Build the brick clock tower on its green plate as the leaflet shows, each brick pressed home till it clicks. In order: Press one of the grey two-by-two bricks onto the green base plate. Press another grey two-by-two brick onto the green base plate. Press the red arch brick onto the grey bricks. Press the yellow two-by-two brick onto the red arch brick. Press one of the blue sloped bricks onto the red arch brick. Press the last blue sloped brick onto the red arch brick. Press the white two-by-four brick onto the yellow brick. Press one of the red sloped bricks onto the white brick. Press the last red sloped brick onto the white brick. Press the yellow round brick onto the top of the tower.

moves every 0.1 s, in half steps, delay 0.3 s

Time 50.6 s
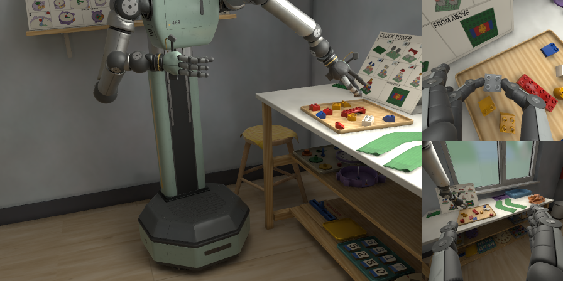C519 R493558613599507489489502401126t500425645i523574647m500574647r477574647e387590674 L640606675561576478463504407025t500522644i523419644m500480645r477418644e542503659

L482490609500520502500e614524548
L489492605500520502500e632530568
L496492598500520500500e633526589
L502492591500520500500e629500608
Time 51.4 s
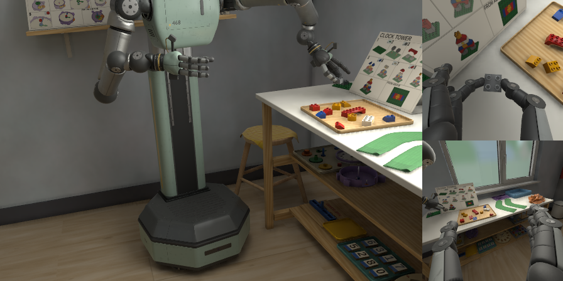C519 R494558613599507489489502401126t500425645i523574647m500574647r477574647e387590674 L633601719553577463439505421025t500522644i523422645m500480645r477419644e582508681

L544504601500522500500e544470652
L556508594500520500500e527482642
L567514588502520500500e515494640
L575522574502520500500e504502633
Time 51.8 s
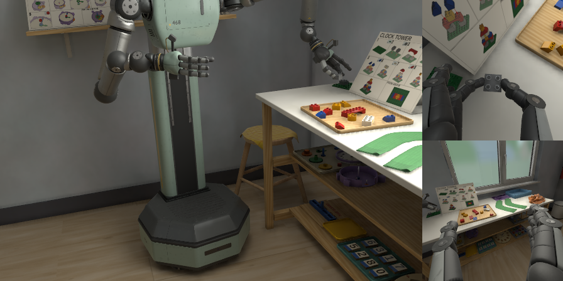C519 R494558614599507489489502401126t500425645i523574647m500574647r477574647e387590674 L639601739546576455427503431025t500522644i523422645m500480645r477419644e603496717

L576530560500520500500e497526618
L566538541500518500500e496550596
L550538525502516498500
L529528513502512498500
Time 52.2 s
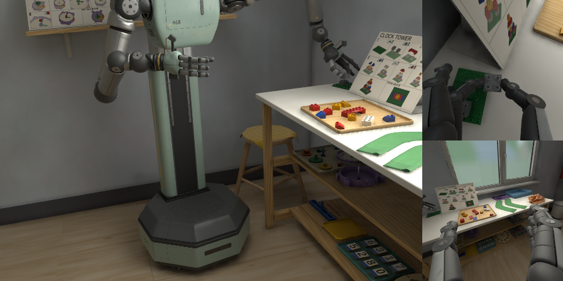C519 R494558613599507489489502401126t500425645i523574647m500574647r477574647e387590674 L654606757538576448417503444025t500522644i523422645m500480645r477419644e607494748

L510518505500506498500
L500508500500502498500
hold
hold
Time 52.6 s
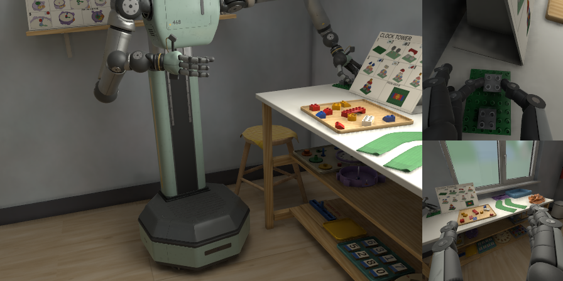C519 R494558613599507489489502401126t500425645i523574647m500574647r477574647e387590674 L663614762532576444412503453025t500522644i523422645m500480645r477419644e605504765

L498496502
hold
L500498502
L504500502500500498500
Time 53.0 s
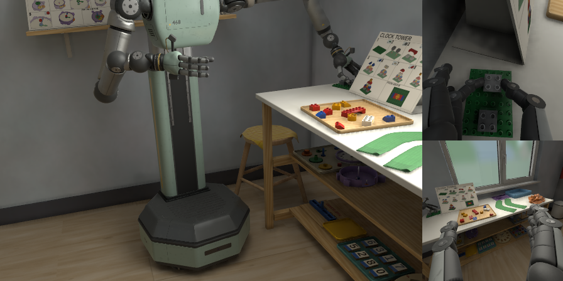C519 R494558613599507489489502401126t500425645i523574647m500574647r477574647e387590674 L663615762532576444411504454025t500522644i523422645m500480645r477419644e605505766

L506502503502498496500
L504504502
L500504502
L496504504
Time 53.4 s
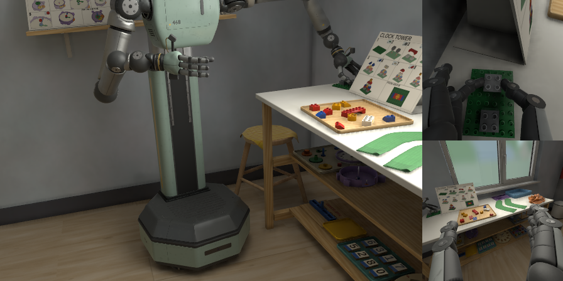C519 R494558613599507489489502401126t500425645i523574647m500574647r477574647e387590674 L664615763533576444412505453025t500522644i523422645m500480645r477419644e605506766

hold
L496500498
L498500496
L502504498
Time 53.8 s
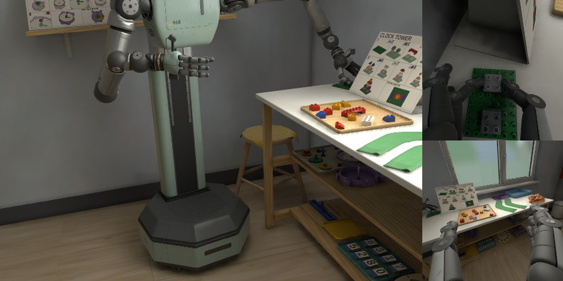C519 R494558613599507489489502401126t500425645i523574647m500574647r477574647e387590674 L664617763534576445412506453024t500522644i523422645m500480645r477419644e605506767

L504512502
L500522504
L498530504
L498526504
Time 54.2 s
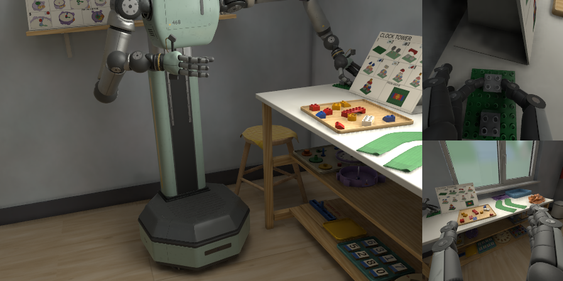C519 R494558613599507489489502401126t500425645i523574647m500574647r477574647e387590674 L665617762534576445412505453024t500522644i523422645m500480645r477419644e605507767

hold
hold
L500514504t500479491m500535483r500501500
L498506504t500494498m500512497r500501500
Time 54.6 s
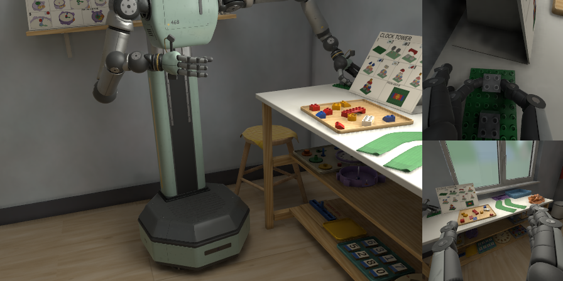C519 R493558613599506489489502401126t500425645i523574647m500574647r477574647e387590674 L664618762535575444412506453024t500520642i523422645m500478645r477419644e604508770

L498502502t500501500m500500501r500499500
L498498502r500499500
Lm500499500
L496494500t500500499
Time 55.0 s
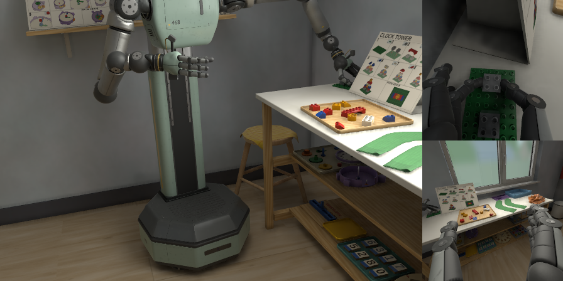C519 R494558613599507489489502401126t500425645i523574647m500574647r477574647e387590674 L664618762534576445412506453026t500521643i523422645m500478646r477421645e604508768

L492486499t500502500m500498499
L486478497t500509501i500491495m500493500r500492495
L467470490t500515502i500486492m500487500r500485491
L444464482t500516502i500483490m500486501r500484489
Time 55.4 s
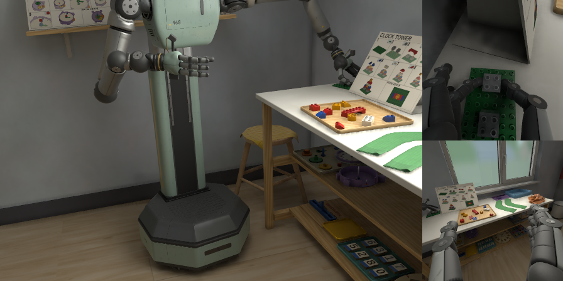C519 R494558613599507489489502401126t500425645i523574647m500574647r477574647e387590674 L664618762534577445412505453030t500523643i523422645m500476646r477419644e605507767

L425464468t500515501i500487491m500487500r500487490
L412470454t500514500i500489492m500489500r500492494
L409476446t500513500i500492494m500489500r500492493e497450455
L412480438498500502500t500513500m500488500e494452465
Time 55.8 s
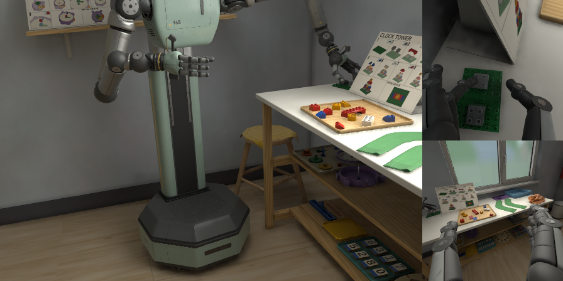C519 R494558613599507489489502401126t500425645i523574647m500574647r477574647e387590674 L656611759534577446412506453055t500536644i523407637m500463646r477405636e606501759

L417482429t500513500i500498498m500488500e493460457
L424488422t500513500m500488500
L435490415t500513500i500498498m500489500
L441492409t500509500i500497497
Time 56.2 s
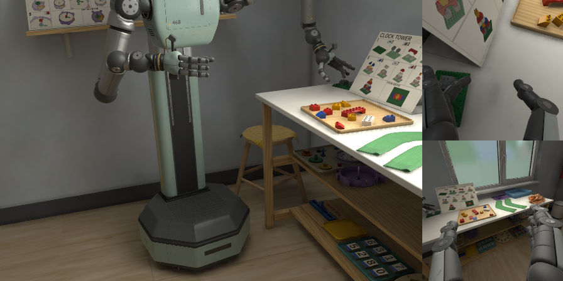C519 R494558613599507489489502401126t500425645i523574647m500574647r477574647e387590674 L637607746534576445412505452083t500550645i523399631m500450647r477398630e606491747

L450494404t500505500
L458494401500500502500e483478430
L469496398e478480421
L477498395500500502500
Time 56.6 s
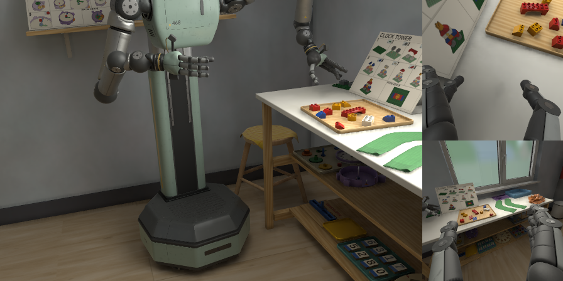C519 R494558613599507489489502401126t500425645i523574647m500574647r477574647e387590674 L623605727534576445412505452107t500563645i523400631m500438647r477397629e604484736

L485500392
L493500393
L503500394500500502500e453488409
L509500394e436504383
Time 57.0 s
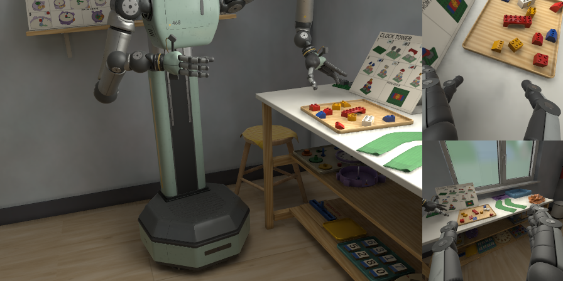C519 R494558613599507489489502401126t500425645i523574647m500574647r477574647e387590674 L618604704533577445412504452109t500564645i523400631m500438647r477397629e600480720

L515502395e419522369
L519504395e409534374
L525506394498500500500e407544388
L531508401e415550411
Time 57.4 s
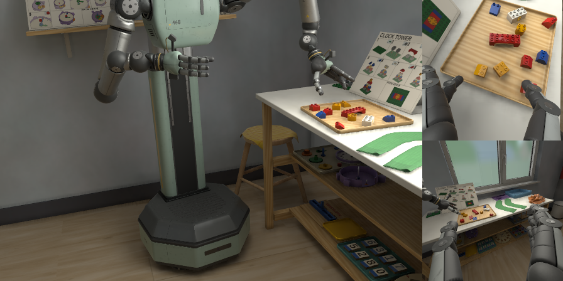C519 R494558613599507489489502401126t500425645i523574647m500574647r477574647e387590674 L619605680532577445412503452109t500564645i523400631m500438647r477397629e589478699

L531508417e429552432
L525508436500498502500e447548452
L518508460e471538473
L510506479e484528484
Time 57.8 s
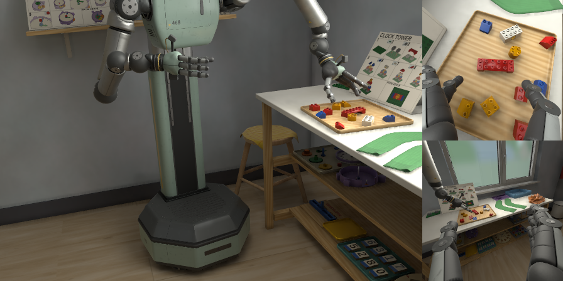C519 R494558613599507489489502401126t500425645i523574647m500574647r477574647e387590674 L626607657532577444412502453109t500564645i523400631m500438647r477397629e570486675

L505504492
hold
hold
hold
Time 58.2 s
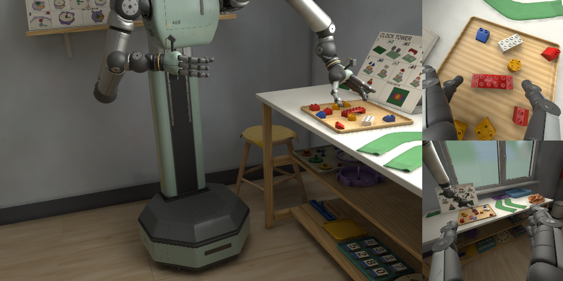C519 R494558613599507489489502401126t500425645i523574647m500574647r477574647e387590674 L629609649532577445412501452109t500564645i523400631m500438647r477397629e562494668

L500510500498500500500t500495500i500498498m500503500e497524494
L500524498t500494500m500505500e485544486
L500532498e480556484
L500530500500500498500i500497497m500505500e482552484
L498522500t500498500m500505500e485538488
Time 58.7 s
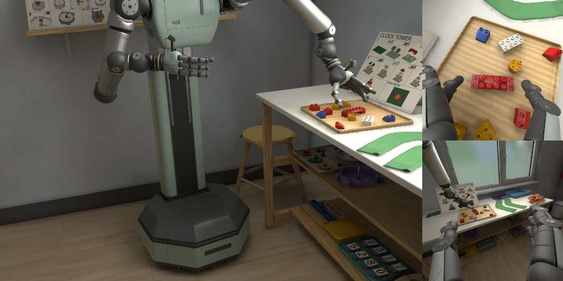C519 R493558613599507489489502401126t500425645i523574647m500574647r477574647e387590674 L630611649532577444412501452106t500562645i523400632m500439647r477397629e561497667

L500512500t500498500m500505500e491524493
Lt500497500m500505500e491518493
L500500502t500497500m500505500e488516495
Lt500495501i500497497m500509501r500501501e494510495
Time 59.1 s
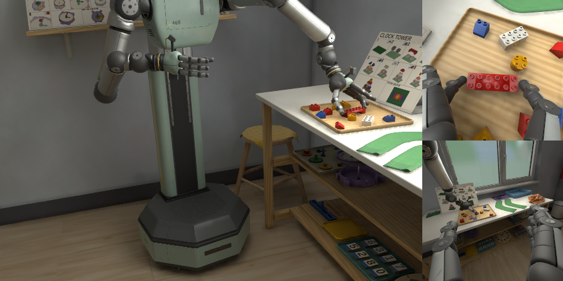C519 R494558613599507489489502401126t500425645i523574647m500574647r477574647e387590674 L630617648532577444412502452096t500559645i523401632m500445647r477397629e557507664

Lt500481501i500499499m500531498r500505504
Lt500466498i500502502m500551489r500506505
L498496502t500461496i500505504m500556485r500506505
L498488504t500459495i500506504m500556483r500506505
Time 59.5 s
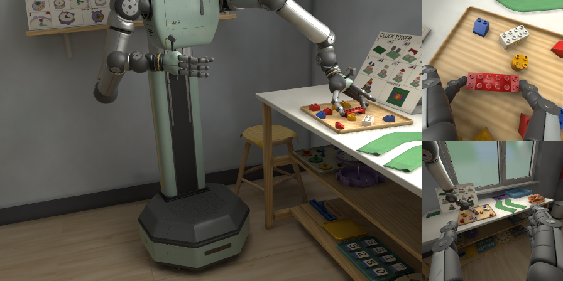C519 R493558613599507489489502401126t500425645i523574647m500574647r477574647e387590674 L630618649532576444412502452092t500557645i523401632m500448647r477398629e556510663

L495478510t500459494i500506504m500557483r500506505
L487470531498496500500i500506504r500507505
L476466552498490500500i500507504r500507504
L468464571500480500500i500507504r500507504
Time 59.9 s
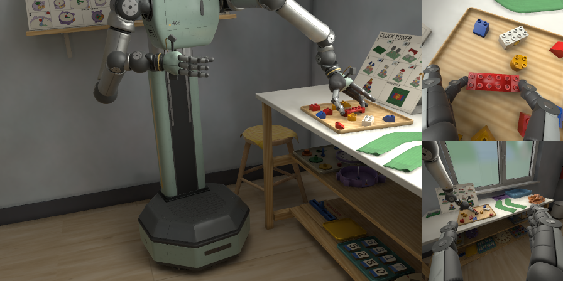C519 R494558613599507489489502401126t500425645i523574647m500574647r477574647e387591674 L630616649532576444412502452088t500556645i523407637m500450647r477405635e555509663

L465468587500472500500i500506503r500507504e479466494
L466474597500468500500i500506503r500507504
L469478599500466500500i500505503r500507504
L473484602500468502500i500505502e498490502
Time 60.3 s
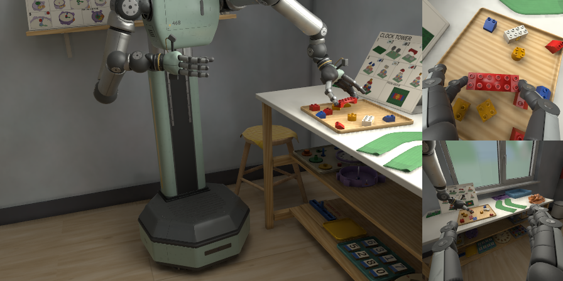C519 R494558613599507489489502401126t500425645i523574647m500574647r477574647e387591674 L624609661539576448418502443088t500555645i523415642m500449647r477413640e552504662

L479486602500468502500e515492506
L487488603500468500500e521496508
L491490604500468500500e529502511
L495492604500468500500e537508514
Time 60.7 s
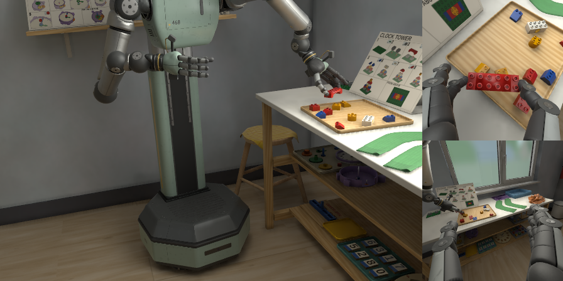C519 R493558613599507489489502401126t500425645i523574647m500574647r477574647e387590674 L618605683550576459435502424088t500555645i523421645m500449647r477420644e550500661

L501494603500468500500e542510519
L509494606500466500500e550512521
L515496604500466500500e556510526
L523496601500468500500e553514530
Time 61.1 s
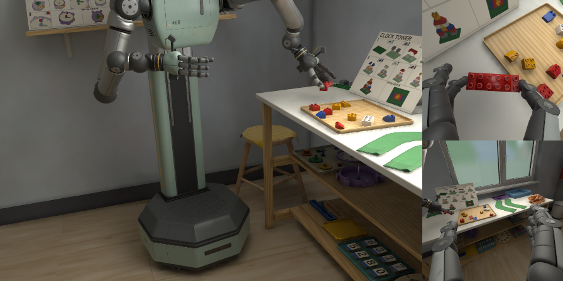C519 R493558613599507489489502401126t500425645i523574647m500574647r477574647e387590674 L616603705558576472455502411088t500555645i523422645m500449647r477421645e556500664

L532498600500468500500e549516531
L538500595500468500500e545512529
L546500593500468500500
L553502588500466500500
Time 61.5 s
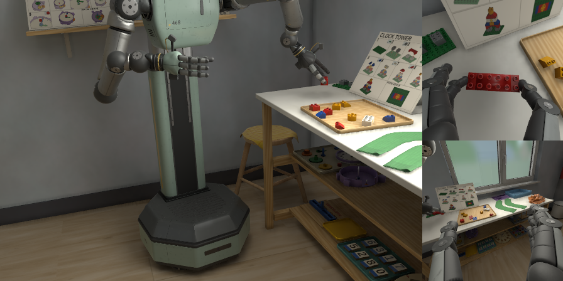C519 R494558613599507489489502401126t500425645i523574647m500574647r477574647e387590674 L620602728563576487479501402088t500555645i523422645m500449647r477421645e569503670

L562504583500466500500
L570506576500468500500e531506529
Re500498498 L575506568500468500500e531500529
L582510561500466500500e529504529
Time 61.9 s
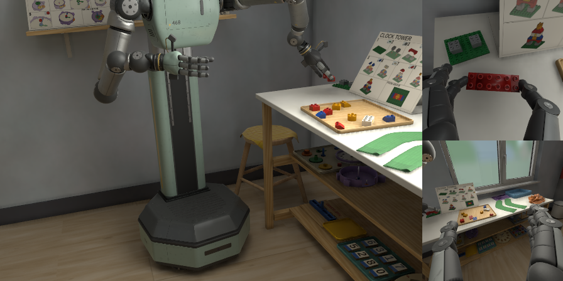C519 R494558613599507489489502401126t500425645i523574647m500574647r477574647e387590674 L631603748564576503504501400088t500555645i523422645m500449647r477421645e579506678

L583512551502468500500e527508527
L574512538502468500500e522506522
L562514527500470498500e514510518
L539512514500480498500e511508511
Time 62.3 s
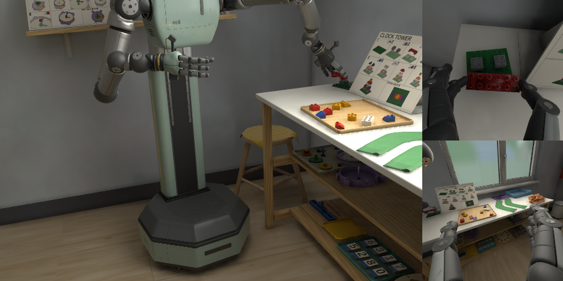C519 R494558613599507489489502401126t500425645i523574647m500574647r477574647e387590674 L648606763561577518528500404088t500555645i523422645m500449647r477421645e586507685

L519510506500488500500
L506504501500494500500
hold
L498498500
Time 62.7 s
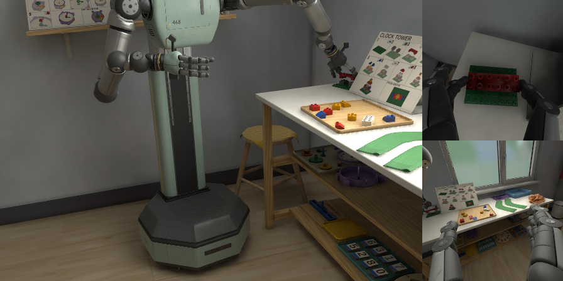C519 R494558613599507489489502401126t500425645i523574647m500574647r477574647e387590674 L660609769557577529545501411088t500555645i523422645m500449647r477421645e590509690

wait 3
L496498500
hold
L496498500
hold
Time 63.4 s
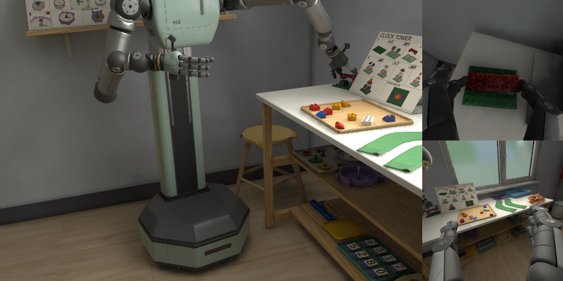C519 R494558613599507489489502401126t500425645i523574647m500574647r477574647e387590674 L661610769557577530547501411088t500555645i523422645m500449647r477421645e590509690

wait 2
L496500502502504502500
L492504501504506502500
L492506501502506502500
L494506501
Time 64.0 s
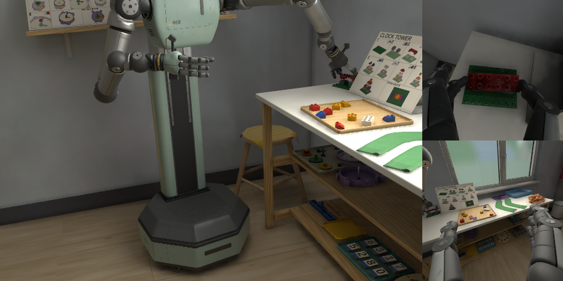C519 R494558613599507489489502401126t500425645i523574647m500574647r477574647e387590674 L660610768557577530546501411088t500555645i523422645m500449647r477421645e590509690

L498504500
L502502498
L502502500
L500502504
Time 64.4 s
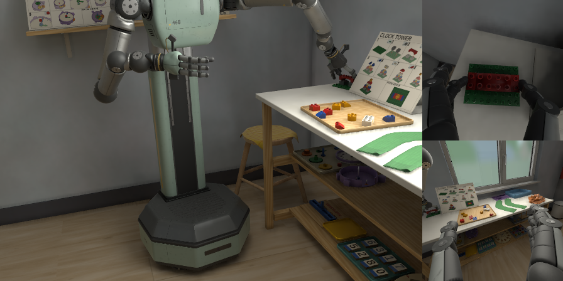C519 R494558613599507489489502401126t500425645i523574647m500574647r477574647e387590674 L659611768556577529543503410088t500555645i523422645m500449647r477421645e590511690

L497506506
L494514503
L494524501
L496536500
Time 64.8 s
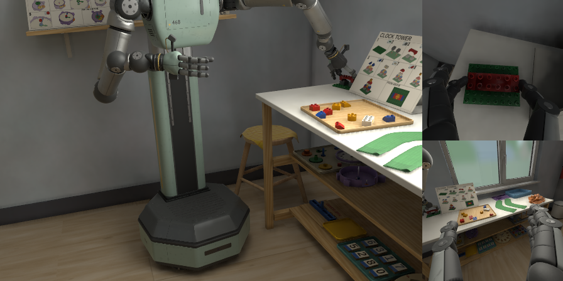C519 R494558613599507489489502401126t500425645i523574647m500574647r477574647e387590674 L660611768557577529543503410088t500555645i523422645m500449647r477421645e590511690

L496538500
hold
hold
L500514502t500479500m500531497
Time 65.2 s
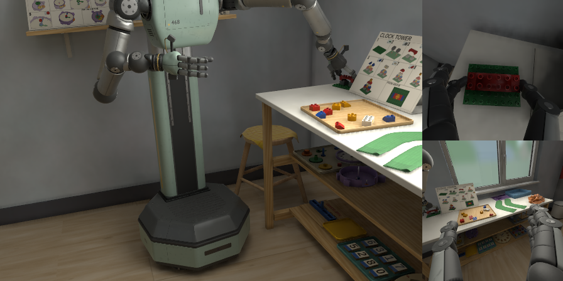C519 R493558613599507489489502401126t500425645i523574647m500574647r477574647e387590674 L659612768558576530543502410088t500555645i523422645m500450647r477421645e590513690

L500506502t500501500m500500501
L500502502
L498500500m500499500
L498496502t500500501
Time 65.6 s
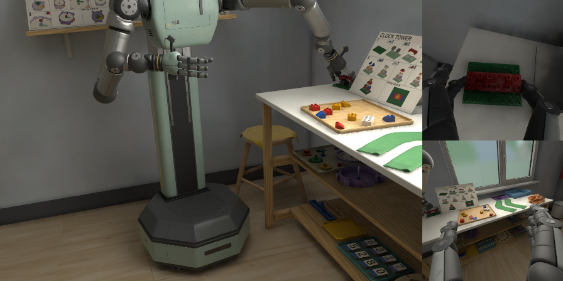C519 R493558613599507489489502401126t500425645i523574647m500574647r477574647e387590674 L659613768558576530543502410089t500556645i523422645m500450647r477421645e590513690

L498494500502500500500t500501501
L500488500504500498500t500504500i500498499m500496500r500498499
L500484496506500499500t500506500i500488494m500492500r500488493
L498488498506500499500t500506500i500483491r500483490
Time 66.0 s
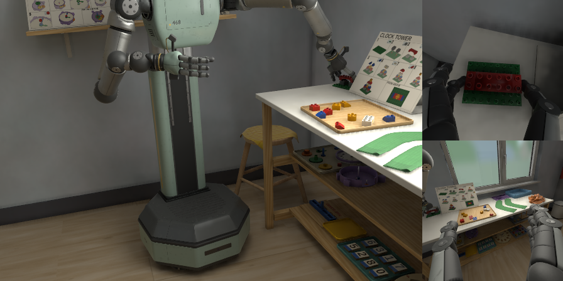C519 R494558613599507489489502401126t500425645i523574647m500574647r477574647e387590674 L659613768556577529543503410094t500558645i523422645m500447647r477421645e590513690

Lt500503500m500496500r500483489
Lt500499500i500488491r500489492
Lr500494495
Li500493494r500496496
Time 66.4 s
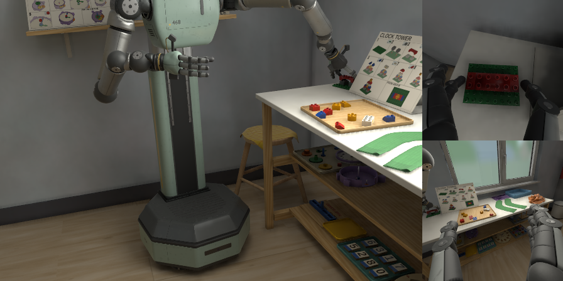C519 R494558613599507489489502401126t500425645i523574647m500574647r477574647e387590674 L659611768557576532543506410105t500563645i523412640m500441647r477411640e588513688

Lt500501500m500502500r500496496
Lt500498500m500505500r500496496
Lt500496500
Lt500495500m500505500
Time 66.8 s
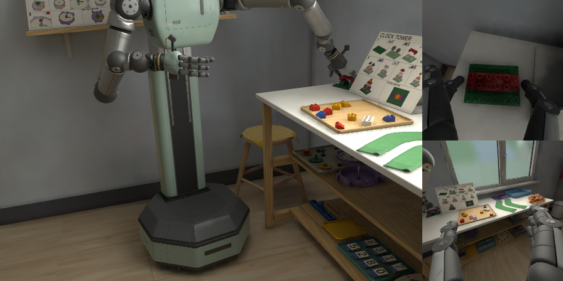C519 R494558613599507489489502401126t500425645i523574647m500574647r477574647e387590674 L659611768557575533543506410105t500563645i523404635m500440647r477402633e588513687

Lt500496500m500505500
Lt500497500m500505500
Lt500497500m500505500
Lt500501500m500501500
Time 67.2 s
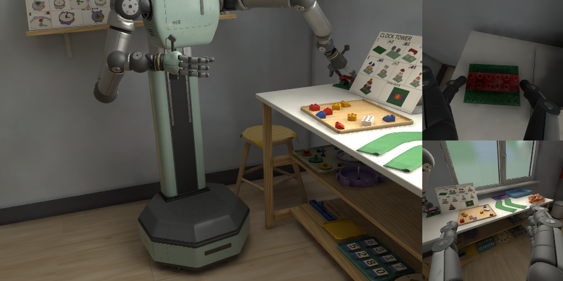C519 R494558613599507489489502401126t500425645i523574647m500574647r477574647e387590674 L659611768557575533543506410098t500560645i523398629m500444647r477402633e588513687

Lt500490501i500501501m500518500r500497497
Lt500474500i500504503m500539495r500499499
Lt500460496i500507506m500556485r500502502
Li500507505r500504503
Lt500458494i500506505m500556483r500505504
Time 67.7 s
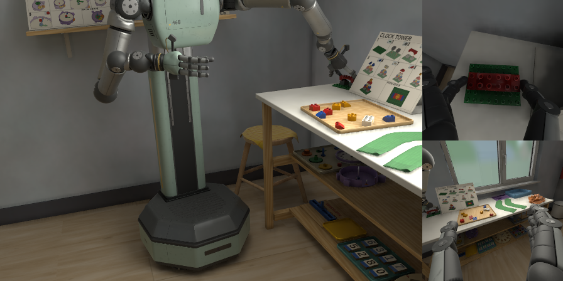C519 R494558613599507489489502401126t500425645i523574647m500574647r477574647e387590674 L659611768557575533543506410093t500558645i523397629m500448647r477402633e588513687

Li500506505r500505503
Li500507504m500557482r500505503
hold
Li500505503r500506503
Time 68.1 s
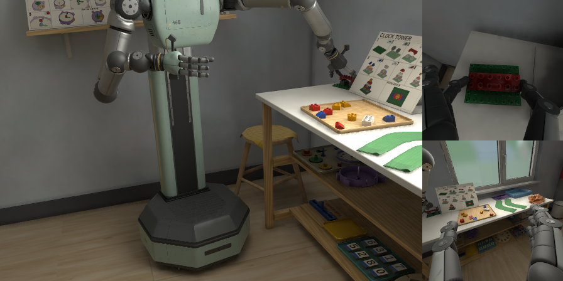C519 R494558613599507489489502401126t500425645i523574647m500574647r477574647e387590674 L659611768557575532543506410088t500556645i523405635m500450647r477407637e588513687

Li500507504r500506504
Li500507504r500506504
L498496500r500505503
L498494500i500505502r500501500
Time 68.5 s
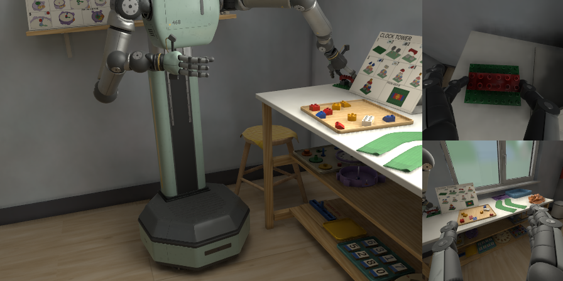C519 R494558613599507489489502401126t500425645i523574647m500574647r477574647e387590674 L659611768557575532543506410088t500556645i523412640m500450647r477413641e588513688

L498490502
L498490502i500503501r500500499
Li500502501r500503501
L500496500
